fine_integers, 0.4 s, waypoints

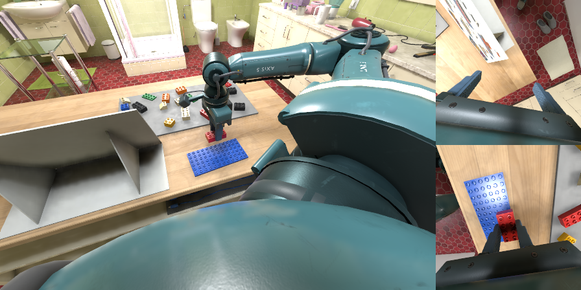R 342 -339 75, 0 1 -100, 91 -41 0, 31. L 611 239 317, 0 0 -100, -25 97 0, 110. Base. Head -48 49. Camera 81 -58 462, 44 -48 -76, -74 -67 0
34242,-33876,7483,-26303,-17062,-114,3057,61060,23861,31722,-4033,31126,-1,11000,0,0,0,-8381,8616

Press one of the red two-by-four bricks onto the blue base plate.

30253,-32683,5107,-26358,-16769,-108,0,61068,23851,31729,-3879,31160,-10,11000,-1,4,-1,-8245,8598
